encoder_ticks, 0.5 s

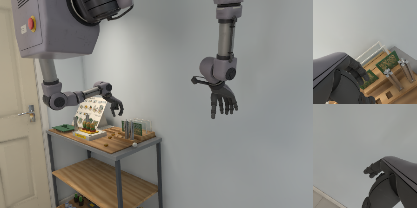R joints -65 130 103 -24 -23 153, 487 -386 280, 0 0 -100, 100 0 0, 96, tips 15 -12 123, 26 105 124, 5 106 125, -16 106 122, -40 102 103. L joints 5 15 98 14 -66 1, 512 353 198, 1 0 -100, -100 2 -1, 33, tips 15 -23 124, 23 -71 125, 5 -71 125, -11 -40 66, -27 -38 59. Torso joints 699. Base. Camera -321 -731 453, 75 65 -14, 65 -76 -4
1309,3526,3219,1772,1792,3790,96,15,-12,123,26,105,124,5,106,125,-16,106,122,-40,102,103,2101,2216,3167,2209,1303,2063,33,15,-23,124,23,-71,125,5,-71,125,-11,-40,66,-27,-38,59,699,0,0,2048

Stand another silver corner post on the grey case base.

1309,3525,3219,1769,1792,3792,96,15,-12,123,26,105,124,5,106,125,-16,106,122,-40,102,103,2138,2100,3147,2105,1281,2043,33,15,-23,124,22,-70,125,5,-71,125,-12,-40,66,-27,-38,59,699,0,0,2048
